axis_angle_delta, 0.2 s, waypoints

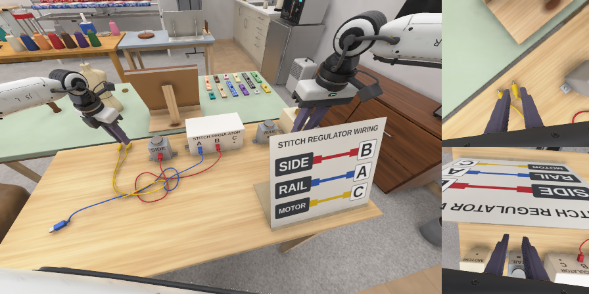R 530 -198 1014, 7 2 -100, -24 97 0, 28. L 549 447 893, 14 -3 -99, -22 -98 0, 22. Base. Head 6 48. Camera 148 8 1347, 66 7 -74, 11 -99 0

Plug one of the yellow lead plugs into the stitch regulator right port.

right position: 0.0 0.0 0.0
left position: 0.1 0.0 -1.4; rotation: 0.00 0.00 1.00 4.1
base: 0.0 0.0 0.0
